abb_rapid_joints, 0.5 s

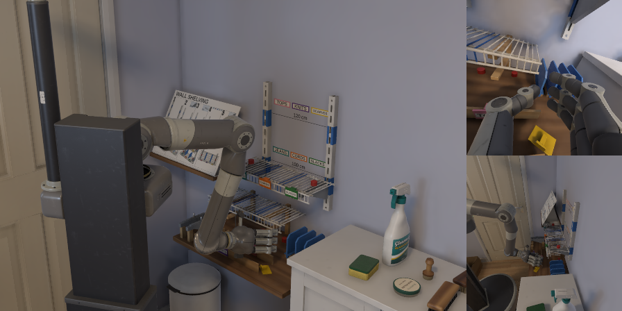R joints 39 93 8 105 43 -115 108, 527 -324 107, 72 -65 -25, -61 -76 24, 15, tips 0 -20 176, 30 18 178, 0 18 178, -30 18 178. Torso joints 931. Base. Camera -1366 -697 1131, 91 25 -34, 26 -97 0
MoveAbsJ [39.2,92.8,7.9,105.5,42.9,-115.4,107.6], vmax, fine, tool0;
g_MoveTo 14.7;
Set_thumb [0.0,-20.0,175.9];
Set_index [30.3,17.7,177.7];
Set_middle [0.0,17.9,178.3];
Set_ring [-30.3,17.5,177.8];
Set_torso [930.5];
Set_base [0.0,0.0,0.0];

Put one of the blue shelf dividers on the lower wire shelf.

MoveAbsJ [42.8,99.4,9.9,94.0,38.5,-111.5,116.6], vmax, fine, tool0;
Set_thumb [0.0,-19.9,175.6];
Set_index [30.3,17.8,177.7];
Set_middle [0.0,17.7,177.5];
Set_ring [-30.3,17.7,177.8];
